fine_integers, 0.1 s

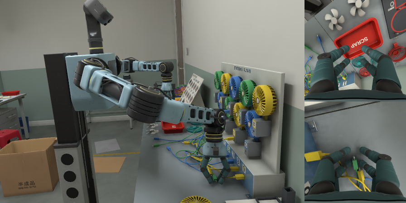R 498 -298 820, -5 -24 -97, -98 17 0, 19, tips 19 -18 131, 19 18 131, -19 17 131, -19 -17 131. L 376 320 964, 0 0 -100, 48 88 0, 26, tips 18 21 131, 19 -21 131, -19 -21 131, -19 21 131. Base. Camera 304 -1063 1288, -2 98 -22, 100 0 -7
49839,-29793,81979,18879,-22521,2357,1915,1868,-1776,13131,1857,1758,13101,-1857,1675,13076,-1857,-1671,13066,37650,31985,96377,7815,30410,56,2562,1845,2096,13139,1857,-2086,13107,-1857,-2072,13117,-1857,2090,13104,0,0,0

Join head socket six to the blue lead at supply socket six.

49830,-29756,81754,18873,-22506,2364,842,1868,-1177,13131,1857,1258,13101,-1857,1275,13076,-1857,-1274,13167,37686,31975,96381,7816,30412,54,2558,1845,2077,13134,1857,-2140,13139,-1857,-2062,13122,-1857,2085,13098,-5,4,0
